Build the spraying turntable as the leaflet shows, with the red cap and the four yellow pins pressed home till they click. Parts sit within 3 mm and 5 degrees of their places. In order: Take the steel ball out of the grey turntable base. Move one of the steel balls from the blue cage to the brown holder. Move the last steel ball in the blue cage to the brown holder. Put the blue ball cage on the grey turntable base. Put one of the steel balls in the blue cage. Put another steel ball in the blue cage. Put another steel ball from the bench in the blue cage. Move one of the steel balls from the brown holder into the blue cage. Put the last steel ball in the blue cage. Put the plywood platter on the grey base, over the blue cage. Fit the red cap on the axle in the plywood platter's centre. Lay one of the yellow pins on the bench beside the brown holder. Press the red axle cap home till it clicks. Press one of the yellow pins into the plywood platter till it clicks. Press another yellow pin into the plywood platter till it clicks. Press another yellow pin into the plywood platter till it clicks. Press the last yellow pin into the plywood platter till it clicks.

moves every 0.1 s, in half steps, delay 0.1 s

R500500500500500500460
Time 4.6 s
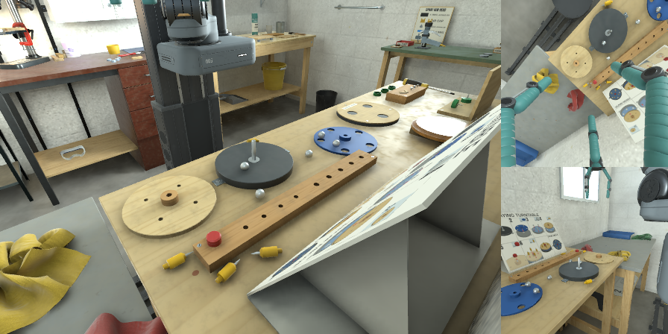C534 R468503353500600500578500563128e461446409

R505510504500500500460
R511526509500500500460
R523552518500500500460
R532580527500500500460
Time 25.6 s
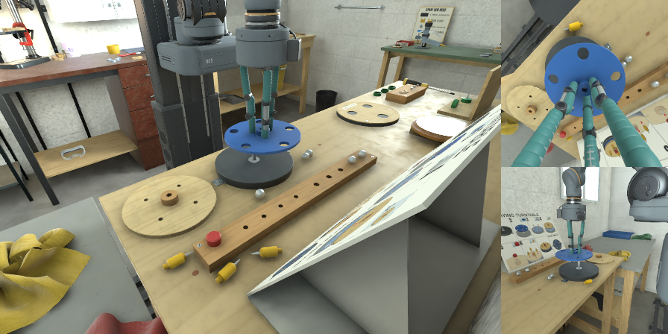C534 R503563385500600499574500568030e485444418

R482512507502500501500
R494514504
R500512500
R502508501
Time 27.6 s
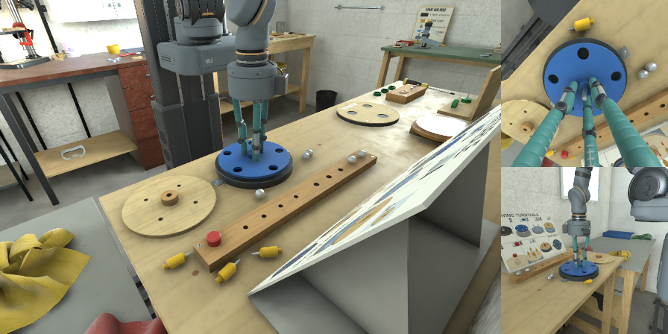C534 R499580386500600500574500567030e488452408

hold
R500502500500498500500
hold
hold
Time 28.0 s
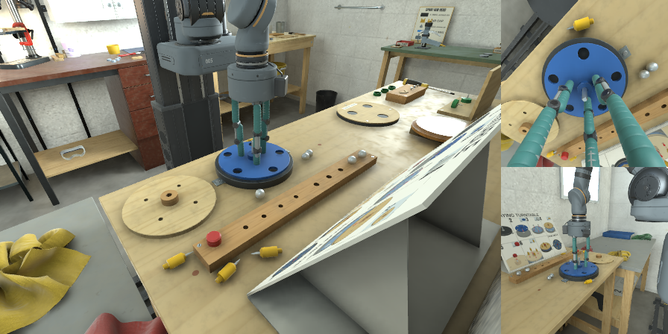C534 R499580386500600500574500567047e489453407

R500488500
R501472498
R501464483500504500500
R502466460500508500500
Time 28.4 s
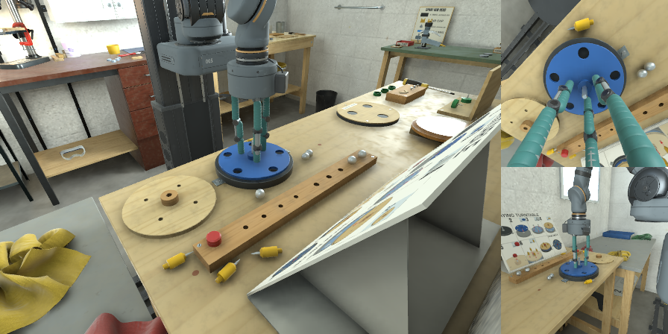C534 R499577386500600500574500568047e487451409

R505478428500512500500
R508492405500516500500
R509504399500518500500
R508512405500516500500
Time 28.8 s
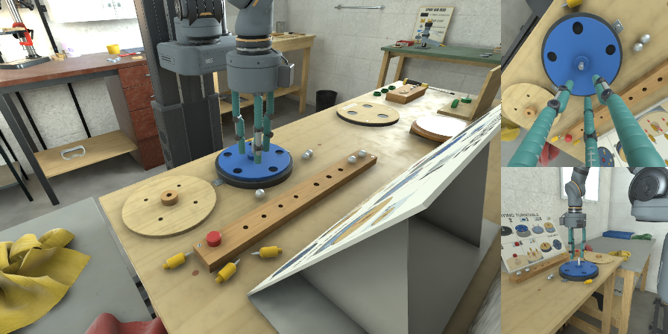C534 R500572372500600500579500561047e485453406

R504514430498510499500
R503512458
R502506479496502498500
hold
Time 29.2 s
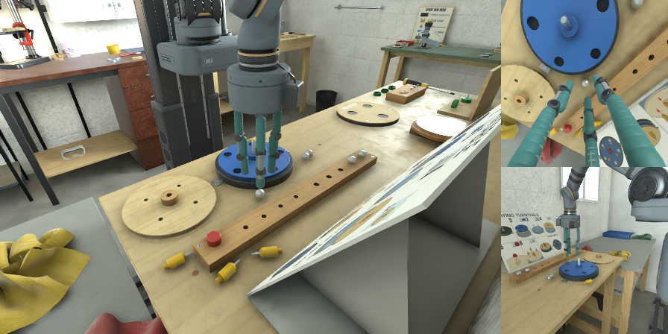C534 R502575357500600501584500554047e486462397

hold
hold
R501514498500500500489
R501528498
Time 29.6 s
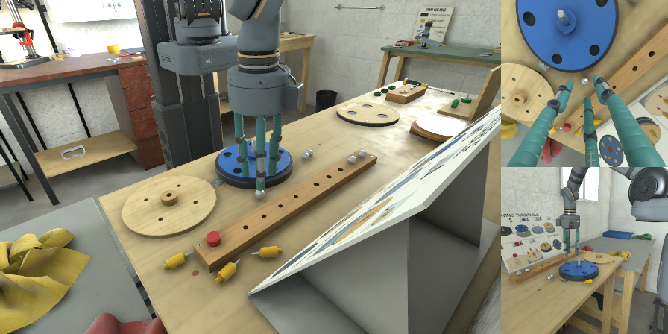C534 R502575356500600500584500554047e486462397

R501538498
R500540500
R499534502
R500522500499502502475
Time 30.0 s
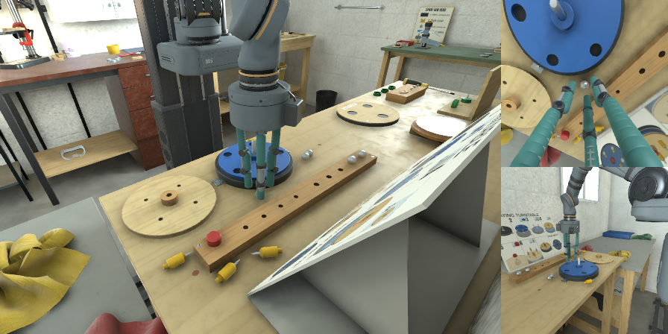C534 R502583356500600500584500553036e487466393

R500510500
R502502501498498499500
hold
hold
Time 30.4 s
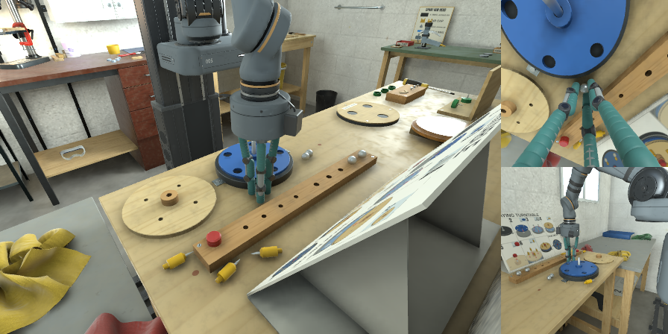C534 R502586356500600500585500553019e488468393

hold
R500484500
R502466505
R515452531
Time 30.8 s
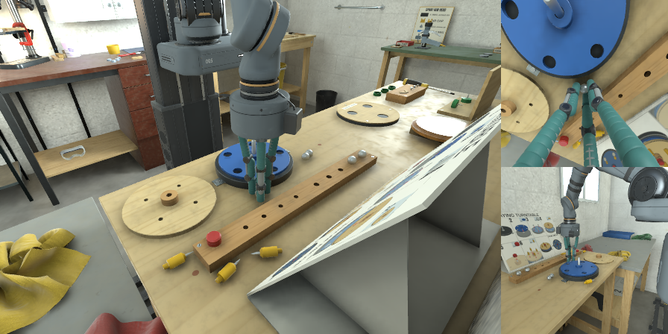C534 R502584356500600499584500554018e487467393

R528450560502500501500
R535464574
R534488573
R521514548
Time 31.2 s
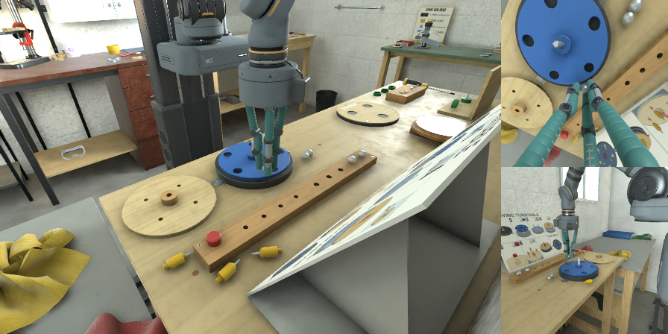C534 R507575366500600499584500554018e490457402

R509528519
R503528503503502499500
R500518500500502500510
R497508501498500499509
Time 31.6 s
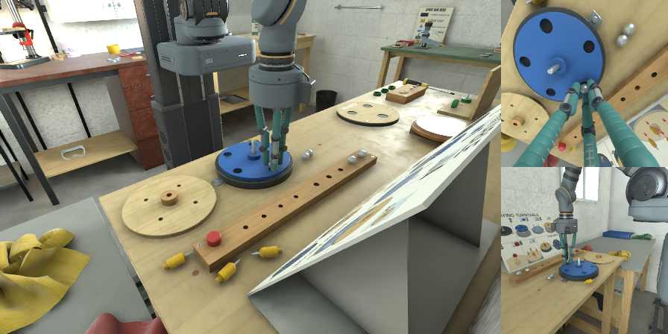C534 R510579373500600500585500553018e494458403

R500502500
hold
hold
hold
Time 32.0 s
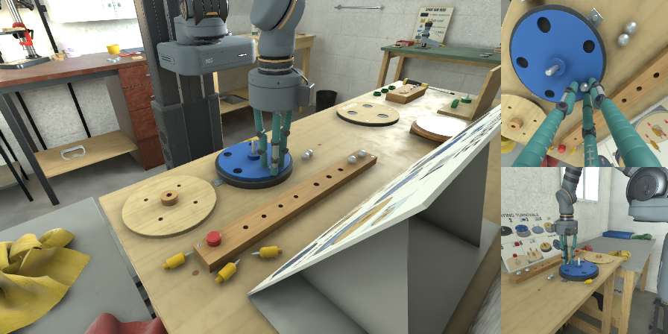C534 R510580373500600500585500553028e494458403

hold
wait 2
R500484500
R503468503500504500518
R519464517500518500500
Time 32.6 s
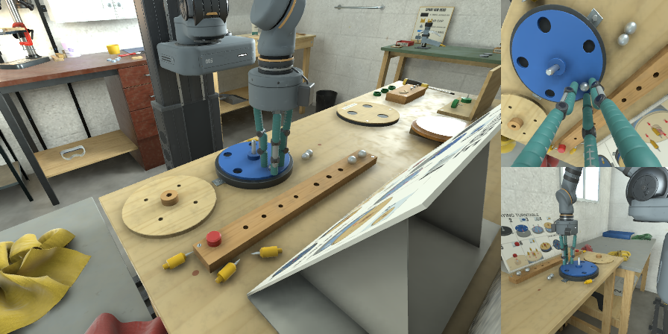C534 R510579373500600500585500553028e494458404

R538470534502536501500
R554482547502552501500
R562494553500560500500
R564504554500560500500
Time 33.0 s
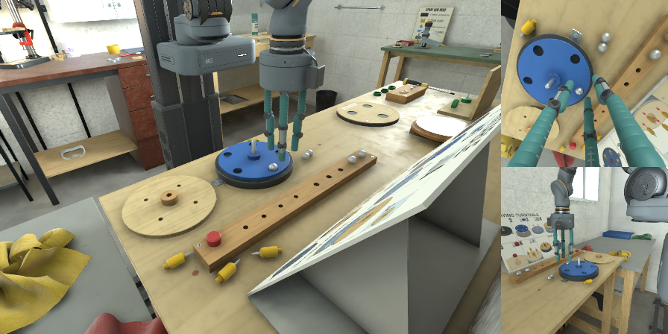C534 R517573379500600500595500531046e498453411

R560510552500556500500
R544512539500542500500
R528510525500524500500
R512506512500510500500
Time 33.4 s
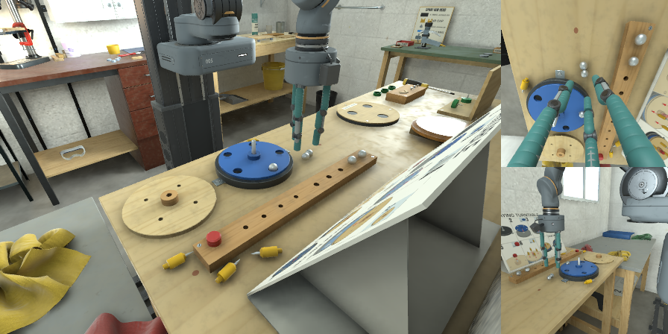C534 R529574390500600500600500491046e508453417

hold
hold
R498512495500500500490
R495526491
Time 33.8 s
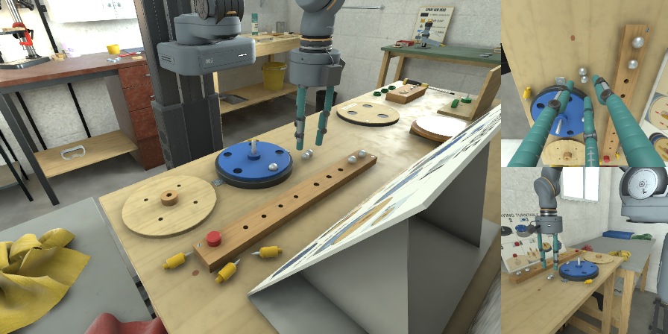C534 R531575391500600500599500487046e509453418

R497538492
R497542497
R500534500
R499522502500502500475
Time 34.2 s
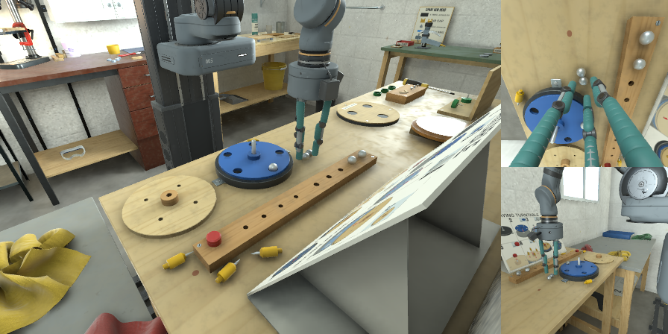C534 R530582390500600500599500487036e512458414

R500510500
R500502500501498498500
hold
R500500500
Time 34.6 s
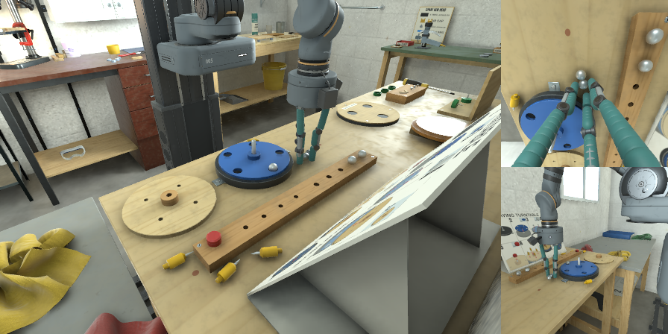C534 R530585390500600500599500486024e513460412

hold
hold
R500484500
R494468499
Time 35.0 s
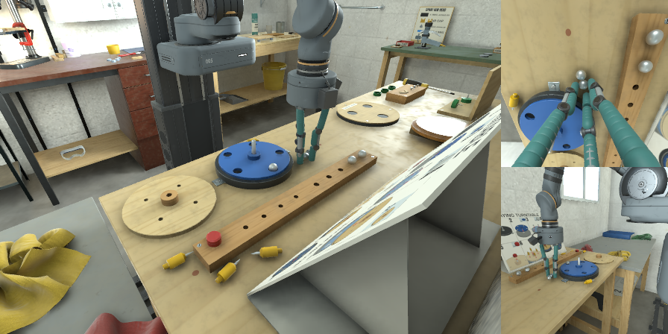C534 R530586390500600500599500487023e513460412

R467454501
R441450501
R428466501e437466503
R430488500
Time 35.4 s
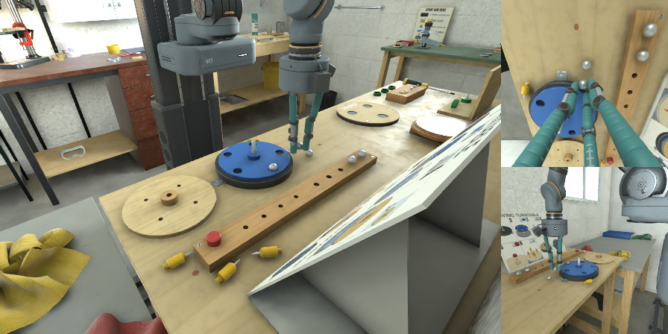C534 R524577390501600500599499487023e505453416

R454512500
R483526499
R498526499499502502500
R502518501499502502510
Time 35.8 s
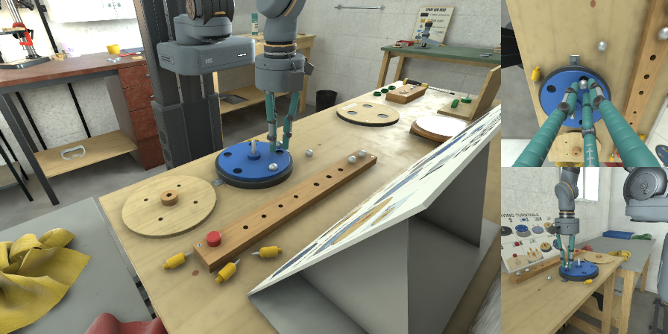C534 R514578390501600500599499487023e498452413

R499510502
hold
R500500500500498500500
hold
